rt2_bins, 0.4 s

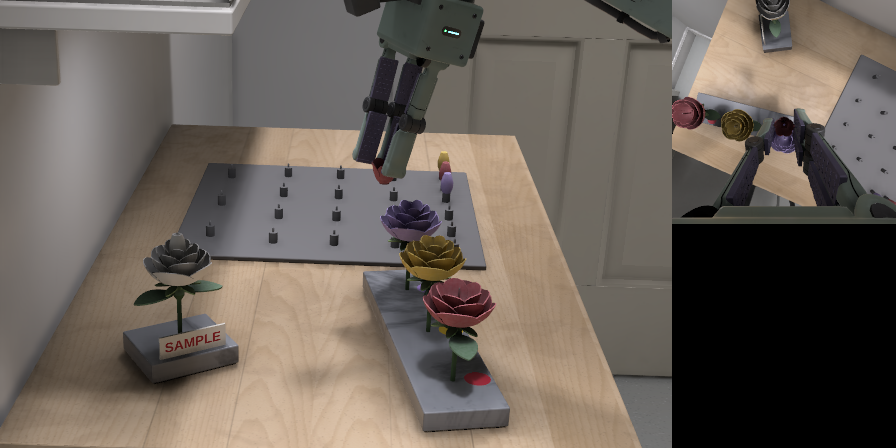R 660 167 1012, 25 11 -96, 40 -91 0, 24. Base. Camera 702 1134 1327, 0 -93 -37, -100 -1 3

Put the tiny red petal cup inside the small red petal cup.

0 103 198 128 129 127 135 208 128 128 128
